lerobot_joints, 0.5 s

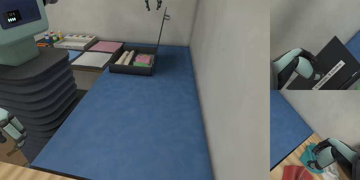R joints -25 95 9 130 72 -50 56, 349 -388 243, 0 0 -100, 100 9 0, 29, tips 12 19 105, 18 60 105, 3 60 105. L joints 46 97 -41 96 99 -57 38, 507 482 382, 13 1 -99, -99 -5 -13, 37, tips 13 -15 104, 17 -64 105, 3 -64 105. Torso joints 359. Base. Camera 662 -528 527, -21 79 -58, 97 25 0
{"right_j1.pos": -25.1, "right_j2.pos": 94.5, "right_j3.pos": 9.3, "right_j4.pos": 129.6, "right_j5.pos": 71.8, "right_j6.pos": -50.2, "right_j7.pos": 56.5, "right_grip.pos": 36, "right_thumb_x.pos": 12.4, "right_thumb_y.pos": 18.6, "right_thumb_z.pos": 104.6, "right_index_x.pos": 17.9, "right_index_y.pos": 60.2, "right_index_z.pos": 105.4, "right_middle_x.pos": 3.4, "right_middle_y.pos": 60.5, "right_middle_z.pos": 105.0, "left_j1.pos": 45.8, "left_j2.pos": 97.0, "left_j3.pos": -40.6, "left_j4.pos": 96.1, "left_j5.pos": 98.9, "left_j6.pos": -56.6, "left_j7.pos": 38.1, "left_grip.pos": 46, "left_thumb_x.pos": 12.8, "left_thumb_y.pos": -14.8, "left_thumb_z.pos": 104.5, "left_index_x.pos": 17.3, "left_index_y.pos": -64.0, "left_index_z.pos": 105.4, "left_middle_x.pos": 3.0, "left_middle_y.pos": -64.2, "left_middle_z.pos": 105.1, "t1.pos": 358.6, "forward.pos": 0.0, "left.pos": 0.0, "turn_left.pos": 0.0}

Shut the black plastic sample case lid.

{"right_j1.pos": -25.3, "right_j2.pos": 94.4, "right_j3.pos": 9.6, "right_j4.pos": 129.7, "right_j5.pos": 71.8, "right_j6.pos": -50.3, "right_j7.pos": 56.4, "right_grip.pos": 36, "right_thumb_x.pos": 12.5, "right_thumb_y.pos": 18.4, "right_thumb_z.pos": 104.6, "right_index_x.pos": 17.9, "right_index_y.pos": 60.2, "right_index_z.pos": 105.4, "right_middle_x.pos": 3.4, "right_middle_y.pos": 60.5, "right_middle_z.pos": 105.0, "left_j1.pos": 54.4, "left_j2.pos": 84.4, "left_j3.pos": -41.4, "left_j4.pos": 83.5, "left_j5.pos": 95.9, "left_j6.pos": -64.6, "left_j7.pos": 36.2, "left_grip.pos": 44, "left_thumb_x.pos": 12.7, "left_thumb_y.pos": -15.2, "left_thumb_z.pos": 104.5, "left_index_x.pos": 17.3, "left_index_y.pos": -63.4, "left_index_z.pos": 105.4, "left_middle_x.pos": 3.6, "left_middle_y.pos": -63.5, "left_middle_z.pos": 105.2, "t1.pos": 358.6, "forward.pos": 0.0, "left.pos": 0.0, "turn_left.pos": 0.0}
